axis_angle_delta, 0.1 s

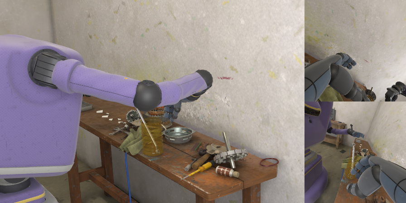R 534 -272 814, -38 14 -92, 24 97 5, 24, tips 17 20 105, 26 60 107, 7 60 107. L 522 163 848, 7 -100 2, -100 -7 -2, 83, tips 17 11 104, 26 -92 107, 7 -92 107. Camera -434 -1761 1369, 50 83 -27, 85 -53 -6

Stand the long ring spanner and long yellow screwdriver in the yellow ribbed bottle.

right position: -0.4 -2.0 -0.5; rotation: -0.45 -0.52 0.73 9.6; gripper: 2.4; thumb: 0.1 0.1 0.0; index: 0.0 -0.1 0.0; middle: 0.0 0.0 -0.1
left position: 0.0 0.0 0.0
